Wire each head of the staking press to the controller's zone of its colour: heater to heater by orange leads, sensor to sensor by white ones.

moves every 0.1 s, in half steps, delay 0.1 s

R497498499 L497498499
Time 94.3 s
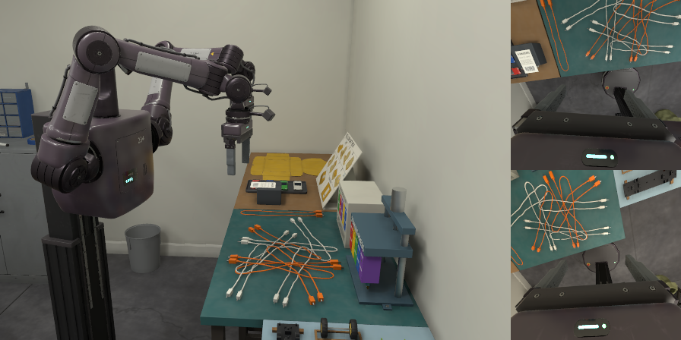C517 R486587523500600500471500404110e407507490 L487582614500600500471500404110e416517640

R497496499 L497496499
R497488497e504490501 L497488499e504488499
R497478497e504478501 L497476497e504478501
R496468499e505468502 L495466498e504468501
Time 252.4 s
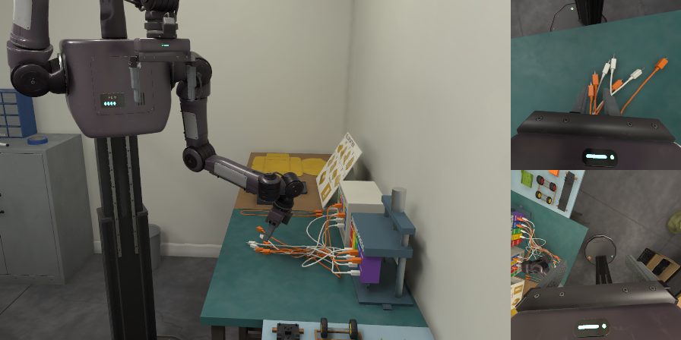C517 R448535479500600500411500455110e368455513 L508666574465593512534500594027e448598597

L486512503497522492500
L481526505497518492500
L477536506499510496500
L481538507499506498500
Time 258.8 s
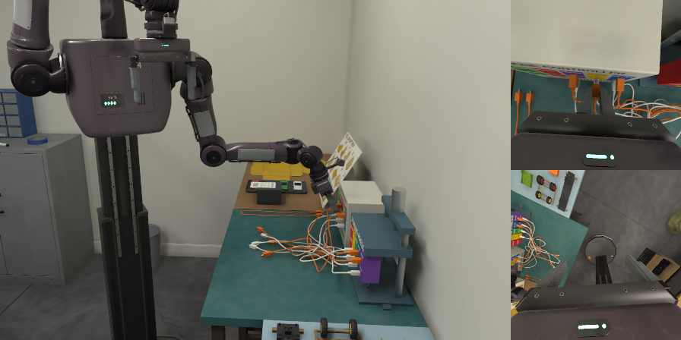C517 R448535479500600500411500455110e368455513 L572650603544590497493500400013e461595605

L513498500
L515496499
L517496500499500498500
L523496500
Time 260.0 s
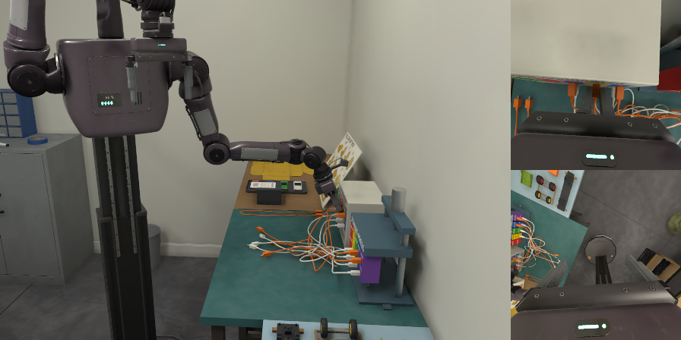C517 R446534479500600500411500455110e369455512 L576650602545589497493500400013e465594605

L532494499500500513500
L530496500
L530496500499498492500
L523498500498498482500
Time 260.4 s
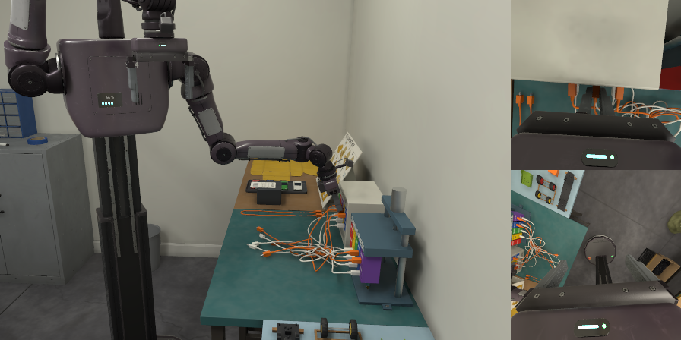C517 R446535479500600500411500455110e369455513 L576650602537593498493501400013e470593603

L513498502498500477500
L504496501499500485500
L498496501498500494500
L498494501499500498500
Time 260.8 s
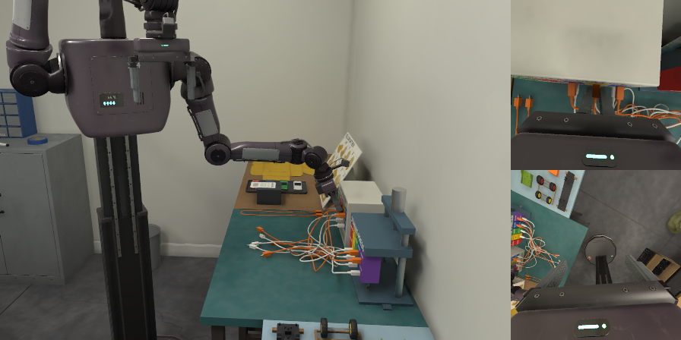C517 R448535479500600500411500455110e369455513 L576651602543590497493500400013e464594605

hold
hold
hold
L504496501
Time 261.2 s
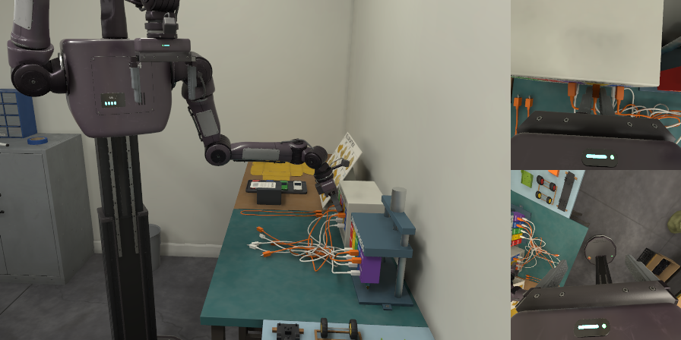C517 R448535479500600500411500455110e369455513 L576651602543590497493500400013e464594605

L513498500
L519498499
L526498501
L534498500
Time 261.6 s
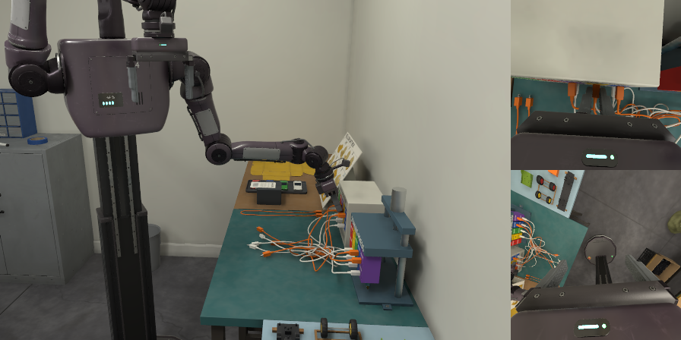C517 R446534479500600500411500455110e369455513 L576650602542591498493501400013e466594605

L539498501
L540500500499500485500
L540500500498500477500
hold
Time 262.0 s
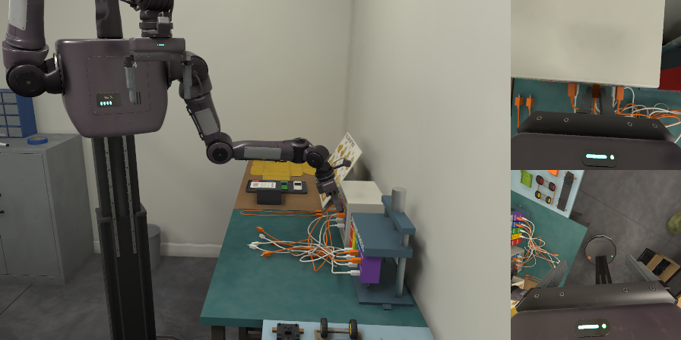C517 R445534479500600500411500455110e369455513 L576650602543590498493501400013e467594605

L540500500498500488500
L540500500498500501500
L540498500499498509500
hold
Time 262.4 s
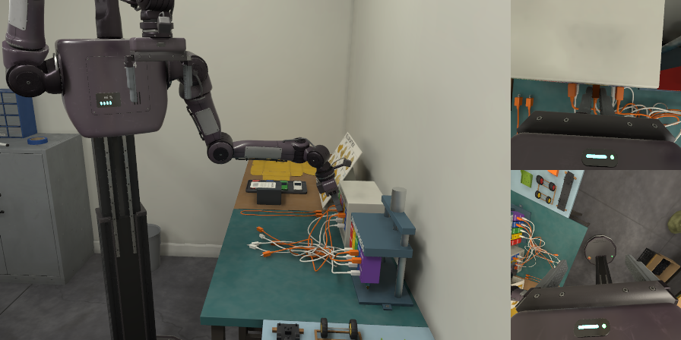C517 R446534479500600500411500455110e369455513 L576650602537593497493500400013e471593603

L538498499499500492500
L530500500499500481500
L520500501497500475500
L511498500498500482500
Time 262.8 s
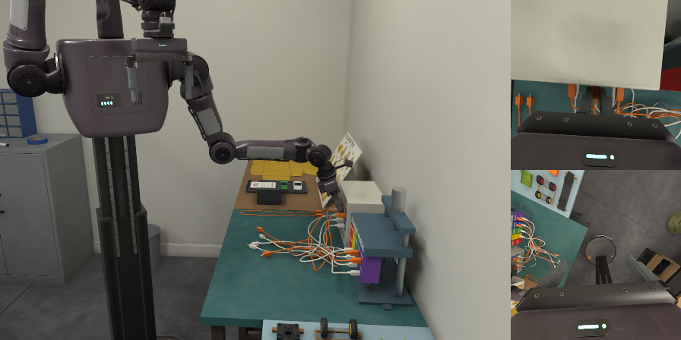C517 R447535479500600500411500455110e369455513 L576651602541591497493500400013e467594604

L503498501499500492500
L501496502
hold
hold
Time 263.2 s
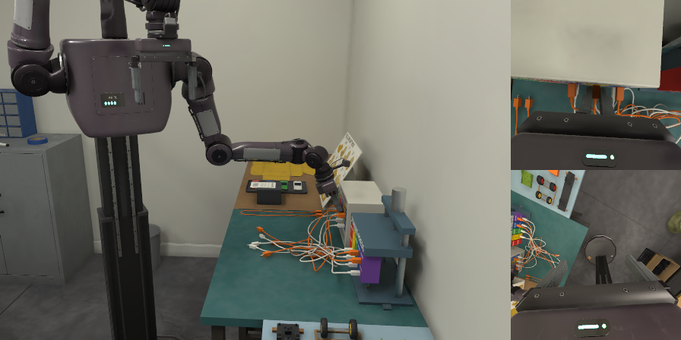C517 R448535479500600500411500455110e369455513 L576651602543590497493500400013e465594605

hold
L500496500
hold
L498496501
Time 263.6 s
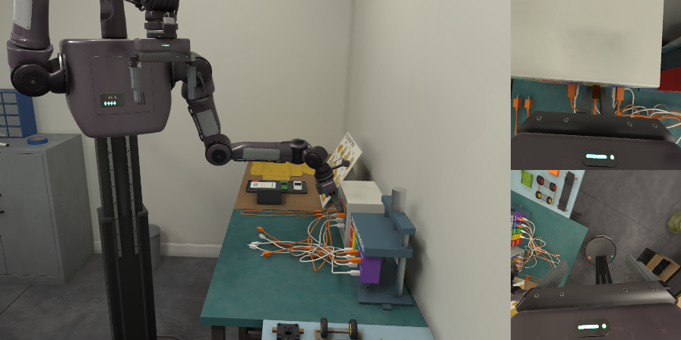C517 R448535479500600500411500455110e369455513 L576651602543590497493500400013e465594605

hold
hold
L498496501499500498510
L498496501499500498506
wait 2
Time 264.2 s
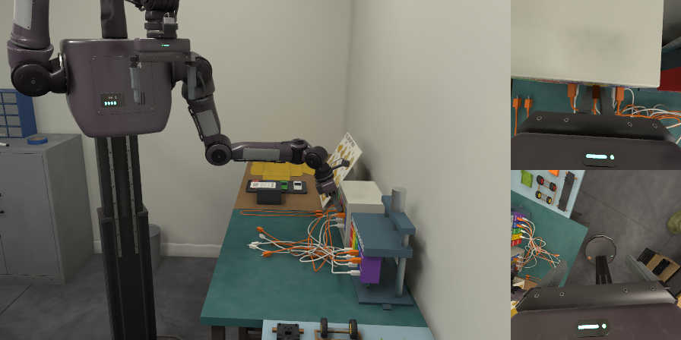C517 R448535479500600500411500455110e368455513 L576651602543590497493500400014e464594605

L494500502
L492500501
L490498502
L490498502
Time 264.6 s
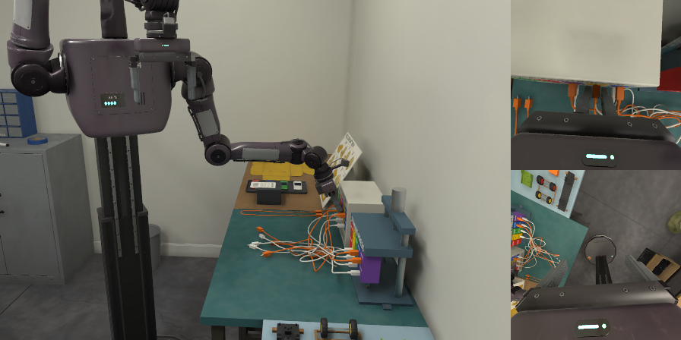C517 R448535479500600500411500455110e368455513 L576651602544590497493500400019e464594605

hold
hold
hold
L497498499500500500481
hold
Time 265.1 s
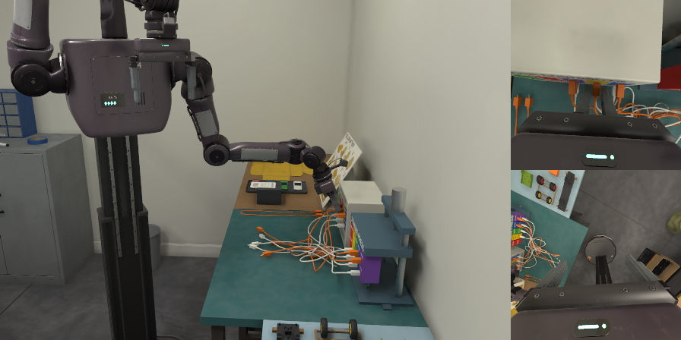C517 R448535479500600500411500455110e368455513 L575651602544590497493500400019e463595605

hold
L496498501
hold
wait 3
L504498501
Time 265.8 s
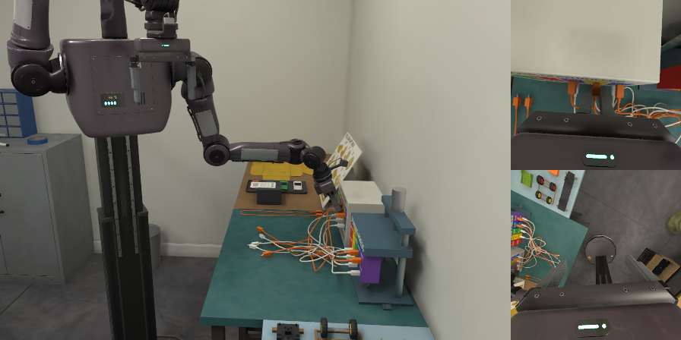C517 R448535479500600500411500455110e368455513 L575651602544590497493500400013e463595605

L511498500
L519498499
L526498501
L534498500
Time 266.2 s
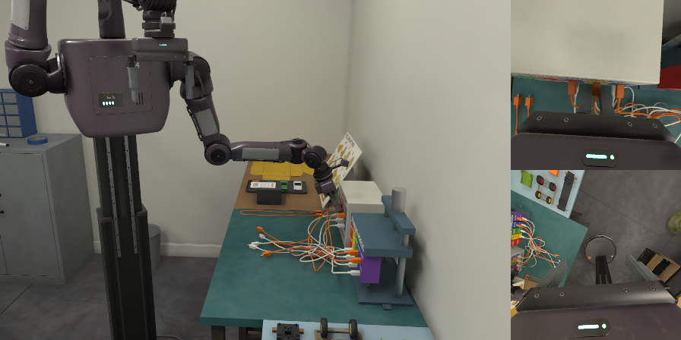C517 R446534479500600500411500455110e369455513 L575650602542591497493500400013e466594604

L539500501
L540500500499498485500
L540502500499498479500
hold
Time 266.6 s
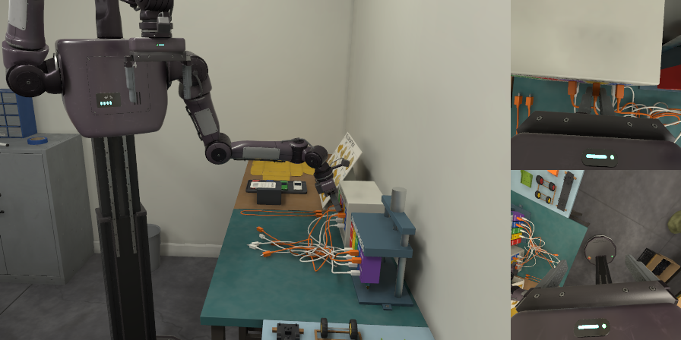C517 R445534479500600500411500455110e369455513 L575650602544590497493500400013e466594605

L540502500498500488500
L540500498498500501500
L540498498500500511500
hold
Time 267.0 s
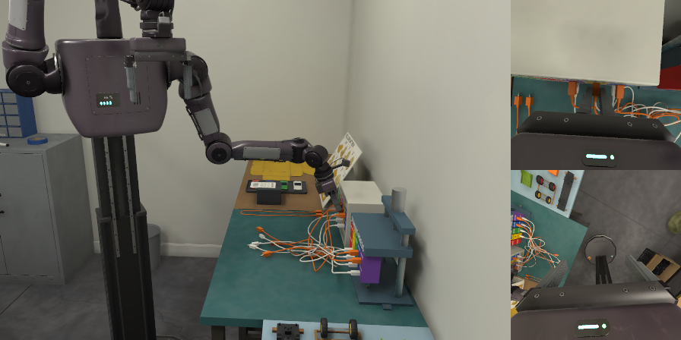C517 R446534479500600500411500455110e369455513 L575650602537593497493500400013e470593603

L536498500499500492500
L530500500499500481500
L519500499497500475500
L511500500498500482500
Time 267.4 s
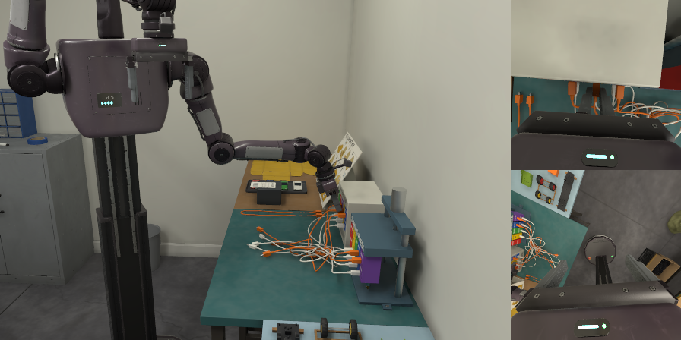C517 R447535479500600500411500455110e369455513 L575651602542591497493500400013e466594604

L503498501499500492500
L503496501
hold
hold
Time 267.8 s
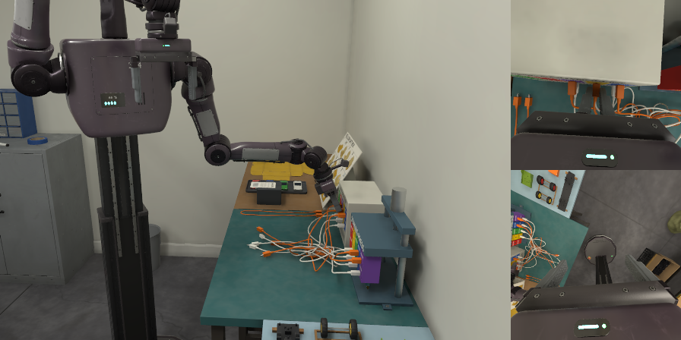C517 R448535479500600500411500455110e369455513 L575651602543590497493500400013e464594605

L503496501
L503496501499500498510
L503496501499500498509
hold
